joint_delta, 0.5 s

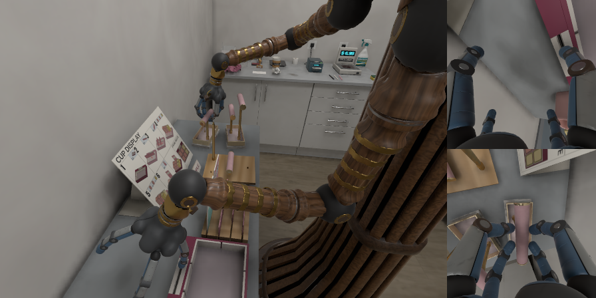R joints 82 71 -109 116 55 -72 94, 581 -430 168, 23 -1 -97, 59 -80 15, 46, tips 0 -33 178, 32 3 177, 3 33 177, -30 -3 177. L joints 78 -10 -60 120 -4 -87 -7, 604 338 118, 46 8 -88, -86 -22 -47, 195, tips 0 110 179, 110 0 179, 0 -110 179, -110 0 179. Torso joints 541. Base. Camera 352 667 719, 11 -82 -56, -99 -14 2

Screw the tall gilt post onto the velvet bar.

R506520519528523484504516t500492501i508498502m497508502r490503502 L500499501499500502498500m500500500r500500500 T501 B500500500
